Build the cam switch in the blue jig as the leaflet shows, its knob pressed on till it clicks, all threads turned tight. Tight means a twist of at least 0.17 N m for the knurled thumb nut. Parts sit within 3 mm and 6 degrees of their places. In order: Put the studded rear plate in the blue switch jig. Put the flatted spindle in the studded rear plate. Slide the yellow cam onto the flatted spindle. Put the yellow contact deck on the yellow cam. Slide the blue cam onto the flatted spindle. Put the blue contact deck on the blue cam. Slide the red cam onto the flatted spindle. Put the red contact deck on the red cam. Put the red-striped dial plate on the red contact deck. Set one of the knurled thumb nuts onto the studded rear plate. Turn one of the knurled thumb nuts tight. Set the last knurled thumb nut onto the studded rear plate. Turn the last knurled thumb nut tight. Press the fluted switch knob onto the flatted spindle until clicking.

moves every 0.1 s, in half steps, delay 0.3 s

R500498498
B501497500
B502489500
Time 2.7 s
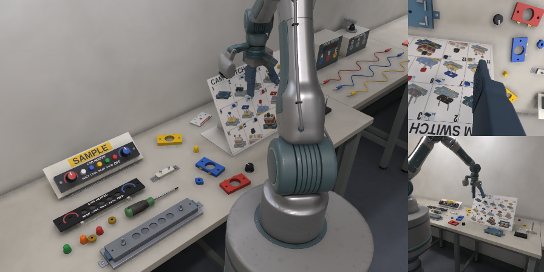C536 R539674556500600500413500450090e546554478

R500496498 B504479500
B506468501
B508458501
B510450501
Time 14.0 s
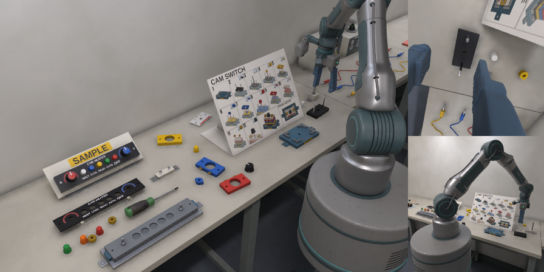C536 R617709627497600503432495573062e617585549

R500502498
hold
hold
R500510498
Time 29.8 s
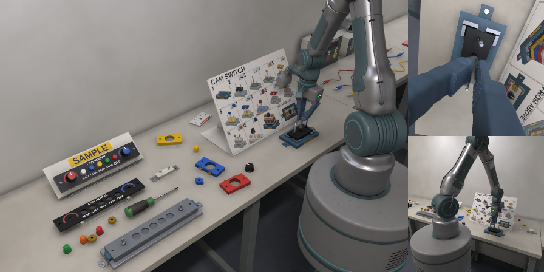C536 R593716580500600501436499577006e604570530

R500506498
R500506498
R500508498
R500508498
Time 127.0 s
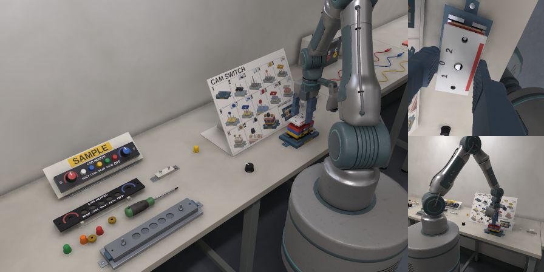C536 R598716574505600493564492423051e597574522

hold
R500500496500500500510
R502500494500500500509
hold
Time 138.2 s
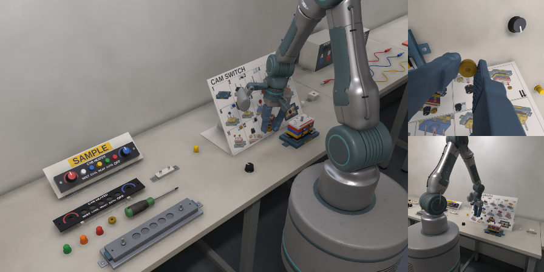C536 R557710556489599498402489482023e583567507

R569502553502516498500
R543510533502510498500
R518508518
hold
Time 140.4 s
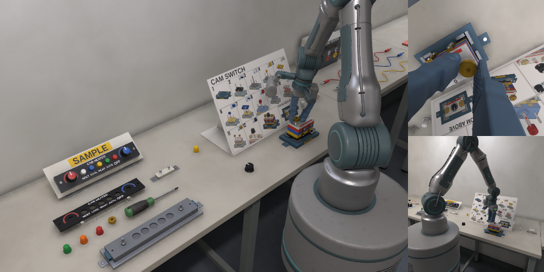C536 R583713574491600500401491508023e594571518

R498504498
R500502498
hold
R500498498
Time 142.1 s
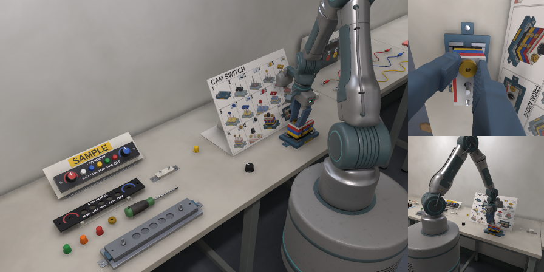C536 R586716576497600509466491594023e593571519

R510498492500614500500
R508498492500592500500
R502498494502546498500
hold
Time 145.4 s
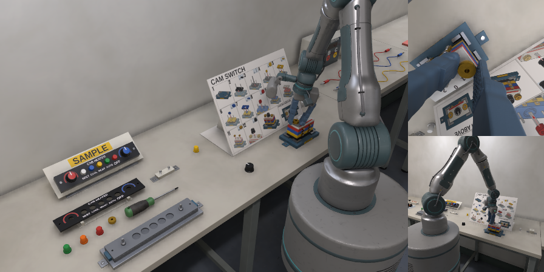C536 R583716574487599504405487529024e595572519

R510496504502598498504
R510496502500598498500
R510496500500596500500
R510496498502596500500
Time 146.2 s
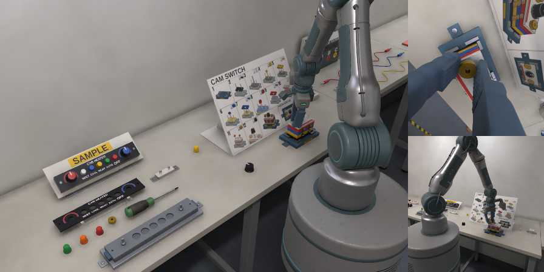C536 R587716576501599513512487598023e592571518

R504496496502546500500
hold
hold
R500496502500482498510
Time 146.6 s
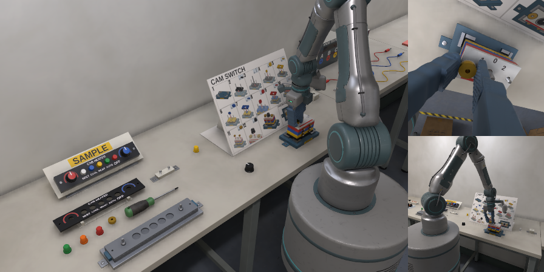C536 R589716575510599508576487564023e591572518

R498496504500462500505
R494496506500434500500
R492498506502410500500
R488498502502400500500
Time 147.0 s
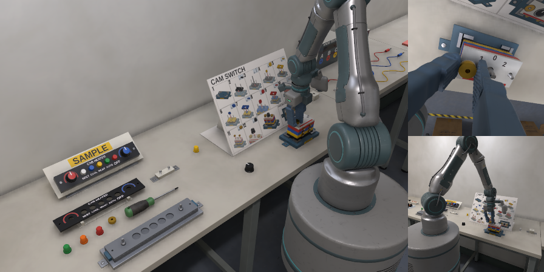C536 R589716575510599508574487566023e591572519

R486498498500402500500
R486498496500404500500
R486498494500404502500
R488496494500404502500
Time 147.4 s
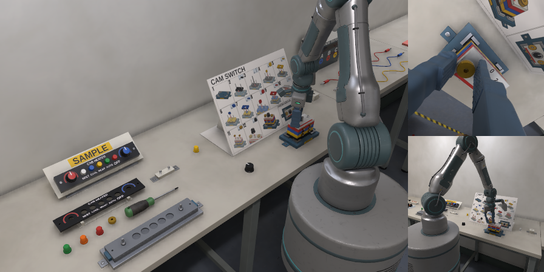C536 R587716577502599513515487598028e592571518

R488496492500402502500
R488498488500398500500
R492498486500394500500
R494498484500388500500
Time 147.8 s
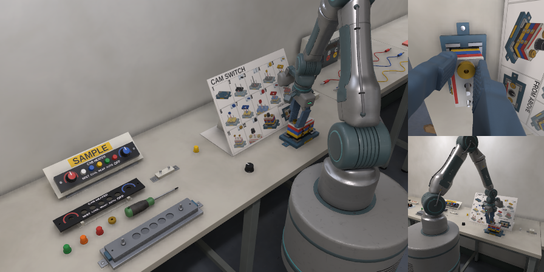C536 R585716577494599512455487588028e594571518

R498498486500404502500
R500498492500448500500
R500498496
hold
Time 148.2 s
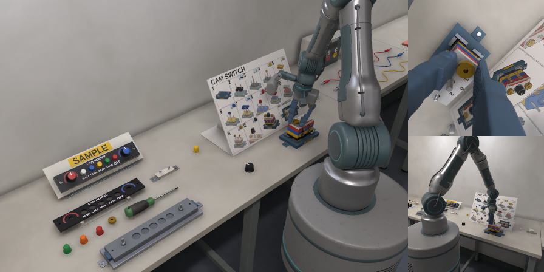C536 R583716574488599504406487531028e595572519

hold
R500496500498518500490
R502496502498540502500
R504498506500574500500
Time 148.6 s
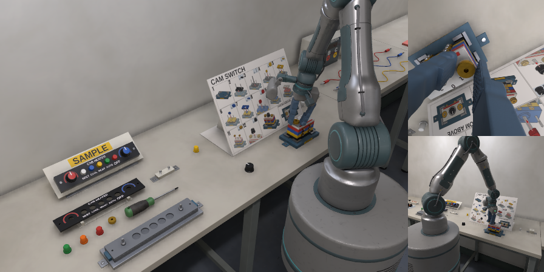C536 R583716573487599502401487508028e595572520

R506498508502602500500
R506498506502608498500
R508498506500602498500
R508498504500598500500
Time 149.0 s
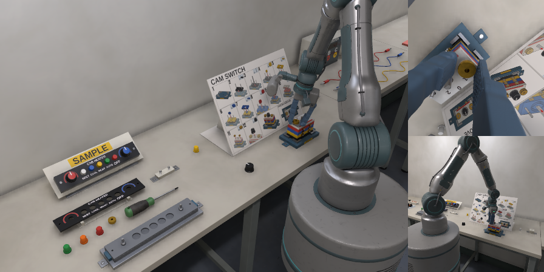C536 R584716574488599504408487538027e595572519

R510498502502596500493
R510498500502596498504
R512498498500596498500
R512498496500596500500
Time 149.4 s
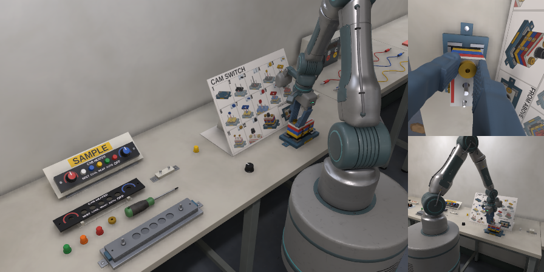C536 R585716576494599512461487591024e594571518

R510498494502600500500
R510496492502604498500
R508496492500588498500
R504498494500546500500
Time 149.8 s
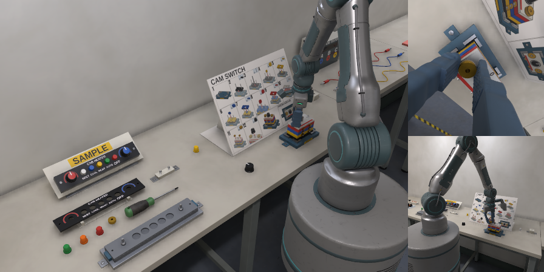C536 R588716576503599512530487595023e592571518

R502496498502514500500
hold
hold
R500498500500482498510
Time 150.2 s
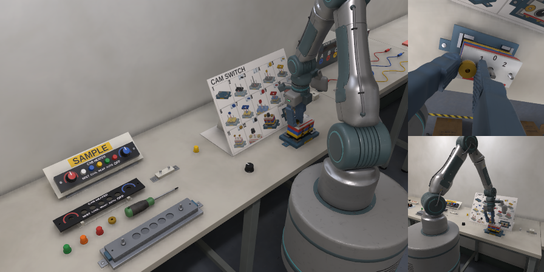C536 R589716575510599508577488563023e591572519

R498498504500460498505
R494498506500432500500
R490496504500410500500
R488496502500402500500
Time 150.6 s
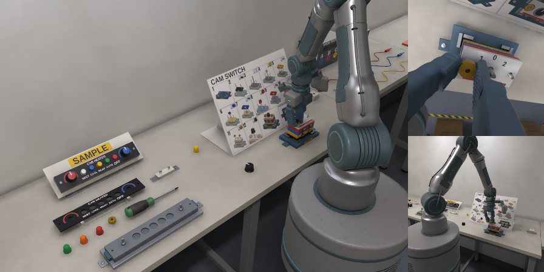C536 R589716575510599509574487566024e591572518

R486498498500402502500
R486498498500404502500
R488498496500404502500
R488498494500404500500
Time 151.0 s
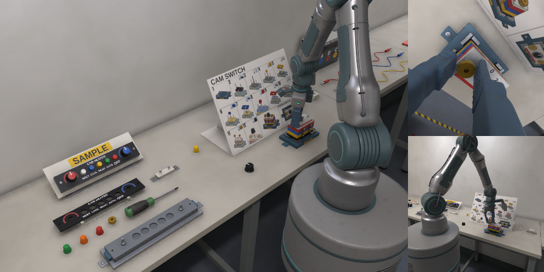C536 R587716577504599512524487596029e592571518

R488498490500402500500
R488496488500398502500
R490496486500394502500
R494498484500386500500
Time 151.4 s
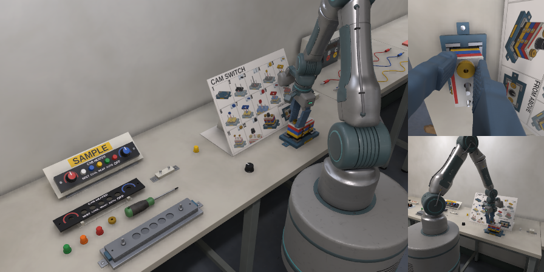C536 R585716577494599511455487589029e594571518

R498498486500404500500
R500498492500450502500
hold
R498498498500498500500
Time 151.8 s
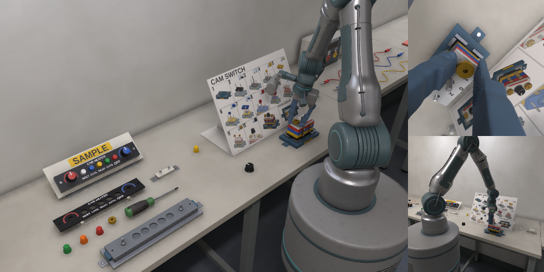C536 R583716574488599504406487530029e595572519

hold
hold
R502496500500518500490
R504496502500542498500
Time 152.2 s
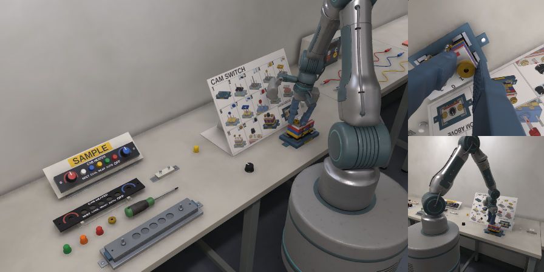C536 R583716573487599501401486509029e595572520

R504498504500574498500
R504498506500600500500
R506498506502608500500
R508498506502604498493
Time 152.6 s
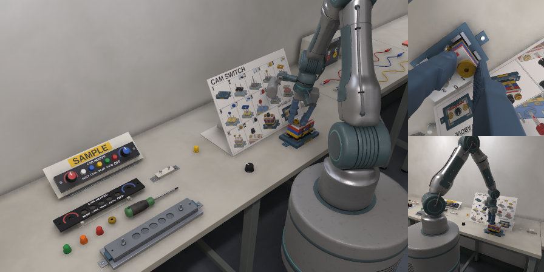C536 R583716574487599503403487523025e595572520

R508498504500600500504
R510498502500598500500
R510498500500596500500
R510498498500596498500
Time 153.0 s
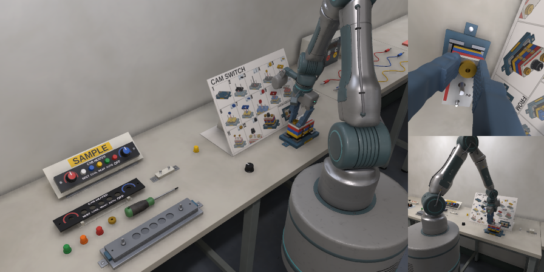C536 R585716576494599511453487587023e594571518

R512498496500596498500
R510498494502598498500
R510498492502604500500
R508498492502588500500
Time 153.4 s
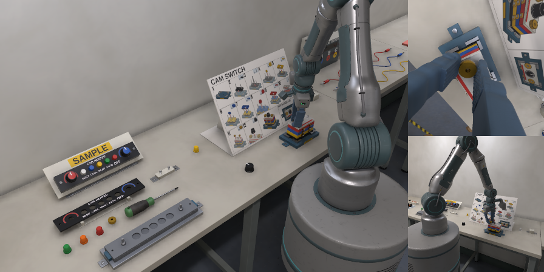C536 R587716576501599512513487598023e592571518

R504498496500546500500
R502498498500512498500
hold
hold
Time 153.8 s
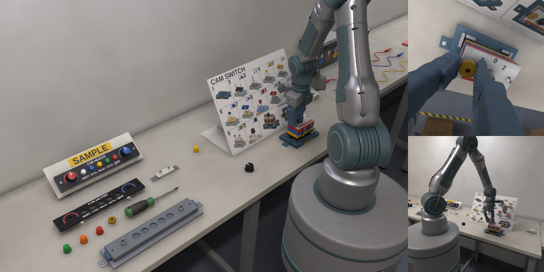C536 R589716575509599508576488564023e591572519

hold
R500498500500484500510
R500498504500462500506
R496498506500432500500
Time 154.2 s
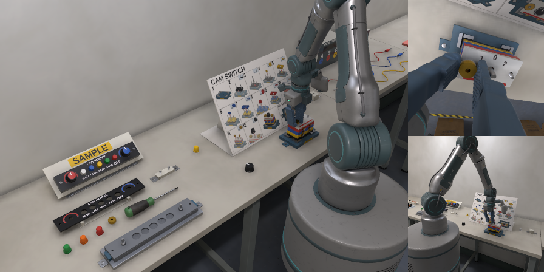C536 R589716575510599508577487562023e590572519

R490498504500410500500
R486496502502402500500
R486496500502402500500
R486498498500404500500
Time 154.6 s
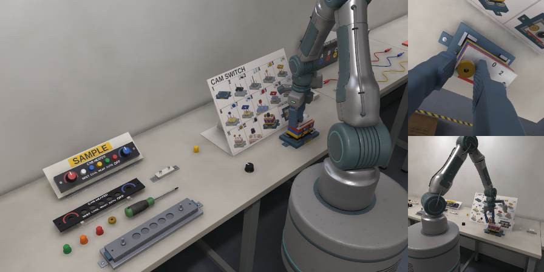C536 R588716576506599510549488586029e591572519

R488498494500404502500
R488498494500404502500
R488496490500402500500
R488498488500398500500
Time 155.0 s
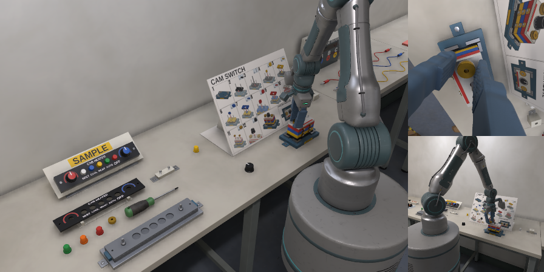C536 R586716577498599513480487597029e592571518

R490498486500392502500
R494498484500386502500
R498496486500404500500
R500498492500450500500
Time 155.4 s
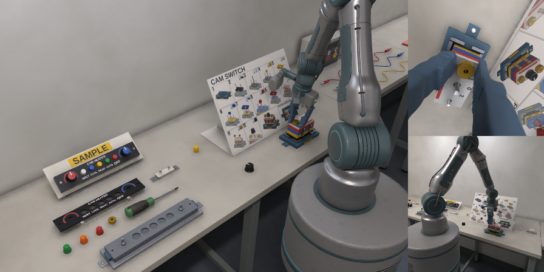C536 R583716575490599508420487559029e594571518

hold
hold
hold
R500496500500518500489
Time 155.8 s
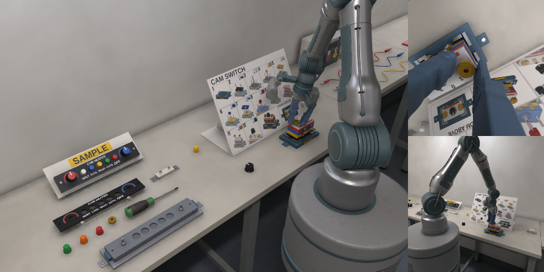C536 R583716573487599502401487509029e595572520

R502496502500540500500
R504498504500574500500
R504498508500600498500
R506498508500608498500
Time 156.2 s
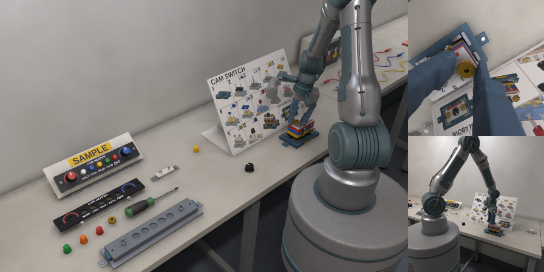C536 R583716574487599502403487518029e595572520

R508498506500604500493
R510498504502600500504
R510498502500596500500
R510498500500594500500
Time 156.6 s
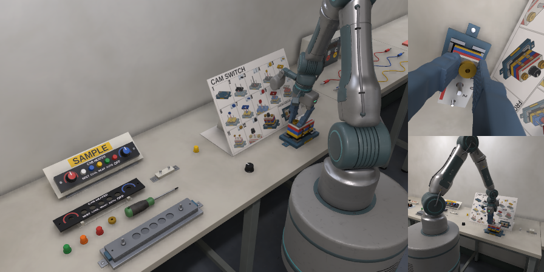C536 R584716576492599510438488577023e594571518

R512498498502596500500
R512498496502596498500
R510498494500600498500
R510498492500604500500
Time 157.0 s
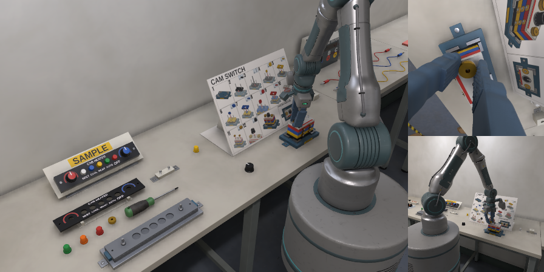C536 R587716576500599512503488599023e593571518

R508498492502588500500
R504498494502546498500
R502498498500514498500
hold
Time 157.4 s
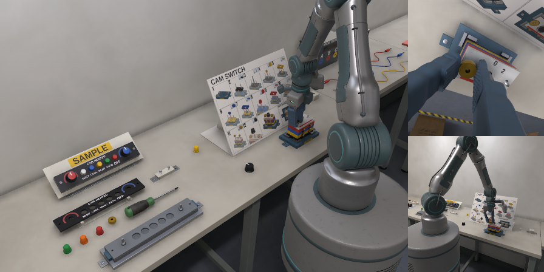C536 R589716575508599509569488571023e591571518

hold
R500498500500482500510
R498498504500460500506
R494498506500432500500
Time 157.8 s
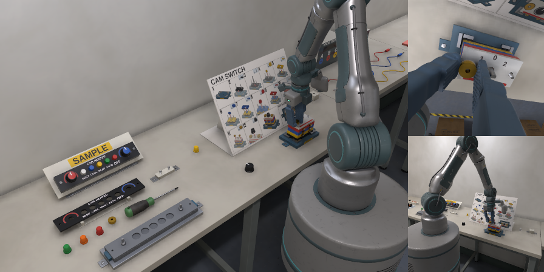C536 R589716575510599508577487562023e590572519

R490496504500410500500
R488496502500402502500
R488498500500402502500
R486498498502404502500
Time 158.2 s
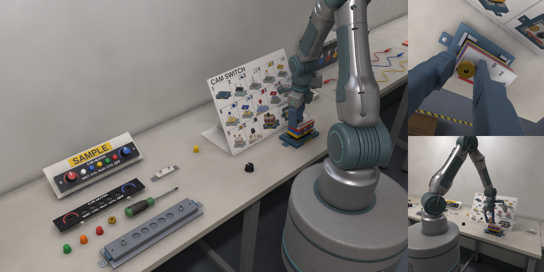C536 R588716576506599511541488590029e591571518

R486498494500404502500
R488496492500404500500
R488496492500402500500
R488498490500398502500
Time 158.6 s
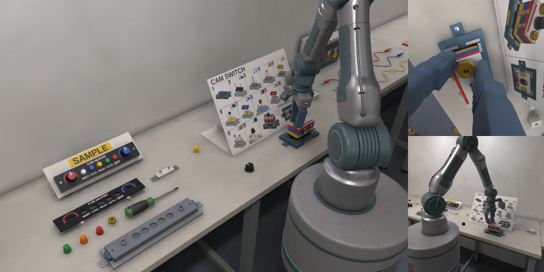C536 R586716577497599512480487597029e593571518

R490498488500394502500
R494498484500388500500
R498498484500404500500
R500498490500448502500
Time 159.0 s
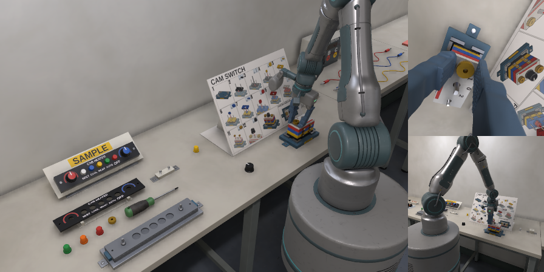C536 R583716575490599507420487558029e594572519

hold
R500496498500500500500
hold
R498498498
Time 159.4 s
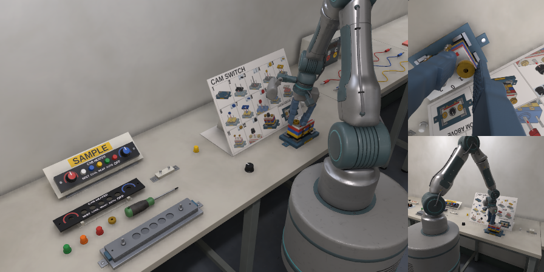C536 R583716573487599501401487508029e595572520

R500498498500508500489
R500498502500524500500
R502498504500552500500
R504498506500586498500
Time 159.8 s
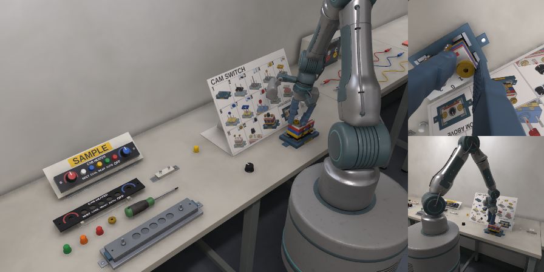C536 R583716573487599501401487511029e595572520

R506498508502606498500
R506498506502606500500
R508498506500602500493
R510498502500598500504
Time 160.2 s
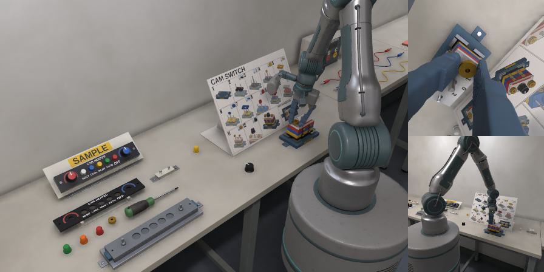C536 R584716575490599508423488562024e594572519

R510498502502596498500
R510498500502596498500
R510498498502596500500
R510498496502596500500
